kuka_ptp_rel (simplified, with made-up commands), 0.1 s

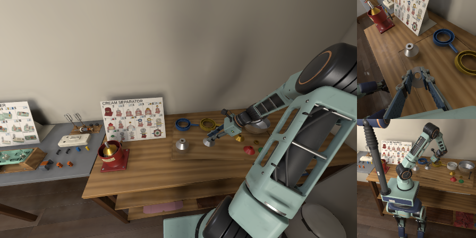R joints 51 37 20 110 32 48 54, 473 -115 175, 22 54 -81, 93 -38 0, 27. Torso joints 418. Base. Camera 3 126 761, 74 -8 -67, -11 -99 0

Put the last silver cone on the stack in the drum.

PTP_REL {A1 -1.14, A2 -1.49, A3 1.58, A4 2.41, A5 1.30, A6 -2.10, A7 1.12}
GRIP(21.0)
SET_torso({t1 0.9})
